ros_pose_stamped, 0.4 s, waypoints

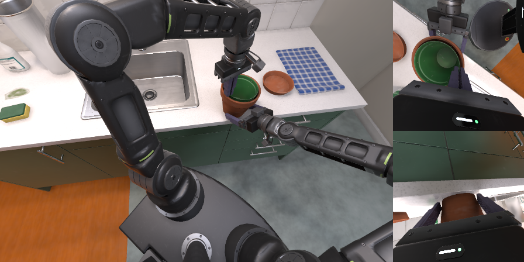R 490 162 931, 30 80 -52, -93 36 1, 103. L 444 209 1066, 5 -2 -100, -92 38 -5, 5. Camera 25 40 1562, 38 29 -88, 60 -80 0
right_pose: {position: {x: 0.4902, y: 0.1618, z: 0.9313}, orientation: {x: -0.493, y: 0.720, z: 0.281, w: 0.400}}
right_gripper: {position: 0.1033}
left_pose: {position: {x: 0.4443, y: 0.2087, z: 1.0658}, orientation: {x: -0.558, y: 0.830, z: -0.021, w: 0.015}}
left_gripper: {position: 0.0048}

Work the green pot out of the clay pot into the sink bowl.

right_pose: {position: {x: 0.4923, y: 0.1606, z: 0.9291}, orientation: {x: -0.494, y: 0.721, z: 0.275, w: 0.401}}
right_gripper: {position: 0.0900}
left_pose: {position: {x: 0.4400, y: 0.2100, z: 1.0708}, orientation: {x: -0.554, y: 0.832, z: -0.022, w: 0.013}}
left_gripper: {position: 0.0000}
